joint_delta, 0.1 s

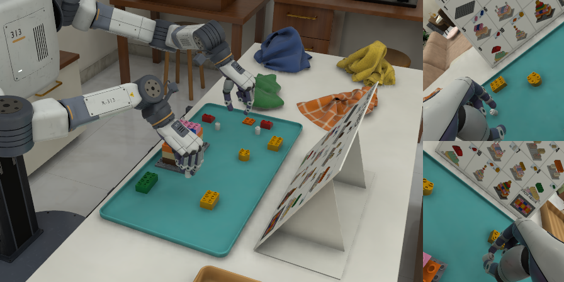R joints 84 27 -92 94 49 -74 76, 626 -68 65, 0 0 -100, 100 -4 0, 3, tips 15 34 124, 16 60 125, 6 44 71, -10 40 62, -21 39 56. L joints 59 40 -49 94 44 -81 38, 649 223 97, -1 0 -100, -100 3 1, 18, tips 15 -24 124, 15 -71 126, 6 -43 74, -10 -40 65, -21 -39 59. Torso joints 600. Camera 1073 -1005 800, -32 78 -53, 92 39 2

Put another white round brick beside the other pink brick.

R535478510532530456517497t501511497i502489497m500500497r500500497l501500499 L502493505407511566432501t500501501i500500500m500500500r500500501l500500501 T498
